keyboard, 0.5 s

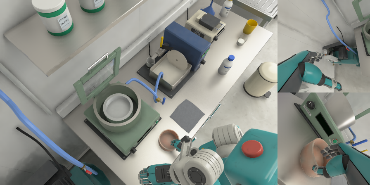R 202 1140 247, -15 98 13, -73 -20 65, 30, tips 10 11 82, 14 52 83, 3 51 83, -8 51 80, -18 51 72. L 45 547 53, 0 100 0, 100 0 6, 63, tips 10 8 81, 14 -69 82, 3 -70 83, -8 -70 80, -19 -69 68. Camera 1209, 0 89 46, 100 0 0

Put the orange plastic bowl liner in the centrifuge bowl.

R> f24 s1 x19 thumb 0 7 0 index 0 -12 0 middle 0 -9 0 ring 0 -8 0 little 0 -10 0
